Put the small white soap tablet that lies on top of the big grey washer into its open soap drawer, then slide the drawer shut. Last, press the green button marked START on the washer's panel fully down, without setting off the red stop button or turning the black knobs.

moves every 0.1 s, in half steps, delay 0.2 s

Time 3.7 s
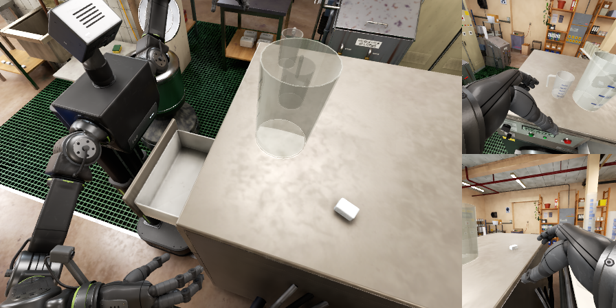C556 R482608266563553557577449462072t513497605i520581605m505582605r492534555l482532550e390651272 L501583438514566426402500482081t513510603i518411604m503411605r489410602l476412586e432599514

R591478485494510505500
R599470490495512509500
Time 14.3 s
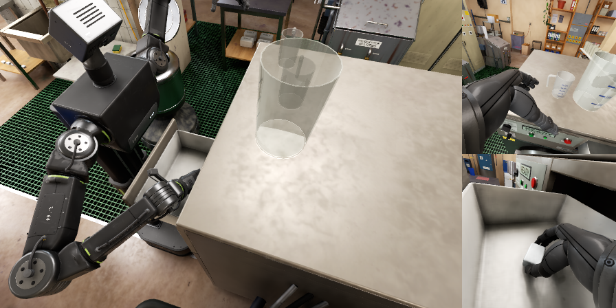C556 R466679348481588544587494550041t514511605i520564606m505563605r491536547l482535542e395647271 L501583438514566426402500482081t513510603i518411604m503411605r489410602l476412586e432599514

hold
Rt500508499i499496499m500496499
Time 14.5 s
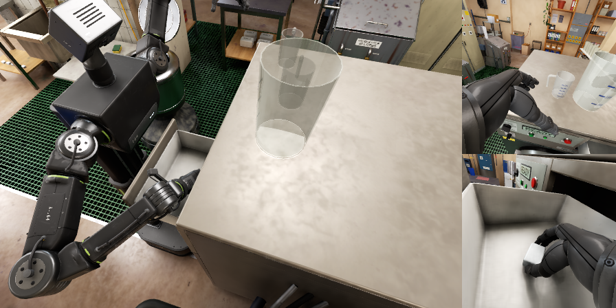C556 R466679348481588544587494550041t514511605i520564606m505563605r491536547l482535542e395647271 L501583438514566426402500482081t513510603i518411604m503411605r489410602l476412586e432599514

Rt499500500i500499500m500499500
Rt499499500i500501500m500501500
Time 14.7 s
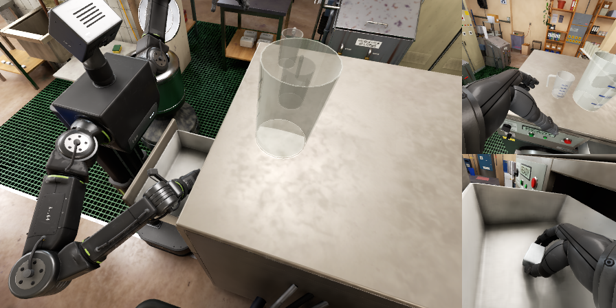C556 R466679348481588544587494550041t515510604i520564606m505563605r491536547l482535542e395647271 L501583438514566426402500482081t513510603i518411604m503411605r489410602l476412586e432599514

Rt499499500i500502500m500502500
Rt500499500i500503500m500503500
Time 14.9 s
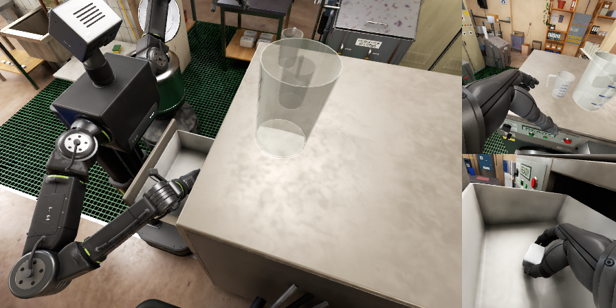C556 R466679348481588544587494550043t514509605i520564606m505564606r491536547l482535542e395647271 L501583438514566426402500482081t513510603i518411604m503411605r489410602l476412586e432599514

Rt500498500i500503500m500503500
Rt500493500i500509500m500509500r500498502l500499503
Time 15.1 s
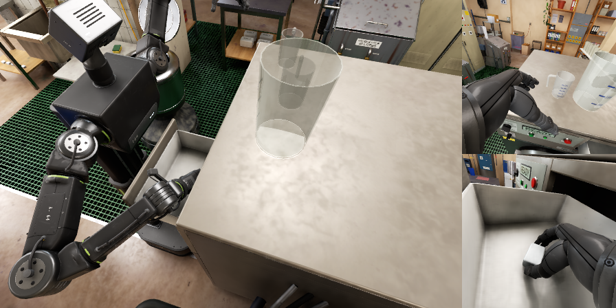C556 R466679348481588544587494550045t514508605i520566606m505566606r491536547l482535542e395647271 L501583438514566426402500482081t513510603i518411604m503411605r489410602l476412586e432599514

Rt499495500r501498503l500499502
Rt499498500i500505500r500499505l501498505
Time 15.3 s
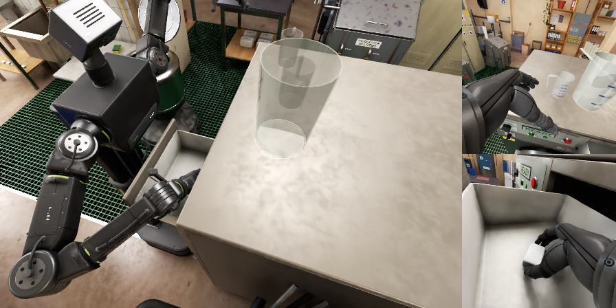C556 R466679348481588544587494550050t514506605i520569606m506569606r491536548l482535543e395647271 L501583438514566426402500482081t513510603i518411604m503411605r489410602l476412586e432599514

Rr500500503l500499502
R494488505499496498500r500500502l501498503
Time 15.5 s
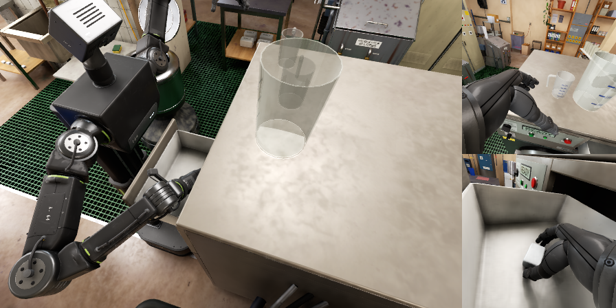C556 R466679348481588544587494550058t513503605i520574606m506574606r492534550l482534545e395647271 L501583438514566426402500482081t513510603i518411604m503411605r489410602l476412586e432599514

R487470515496488497500r500500502l501499502
R482446527494480496500l501499502e529484500
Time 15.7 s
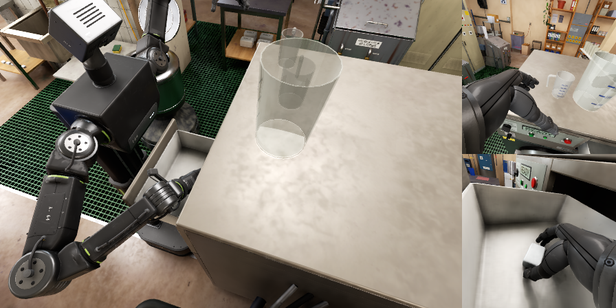C556 R466679348481588544586494550058t513504605i520574606m506574606r491534552l482533547e395647271 L501583438514566426402500482081t513510603i518411604m503411605r489410602l476412586e432599514

R478426537491472495500r500500502
R477414544490466494500r500500502l500500501
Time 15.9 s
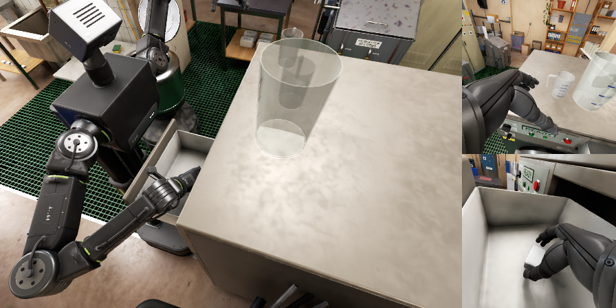C556 R464675349480589541584494554058t513504605i520574606m506574606r492534553l482532548e397646271 L501583438514566426402500482081t513510603i518411604m503411605r489410602l476412586e432599514

R476408547490464494500
R472404549488462493500
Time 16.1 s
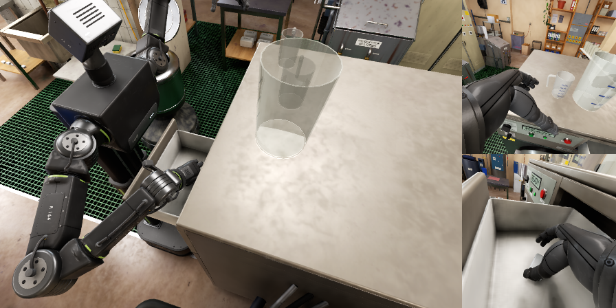C556 R463668353478590537578494562058t513504605i520574606m506574606r492534554l482532549e401644271 L501583438514566426402500482081t513510603i518411604m503411605r489410602l476412586e432599514

R471400550486460493500l500501501
R466400554485458492500
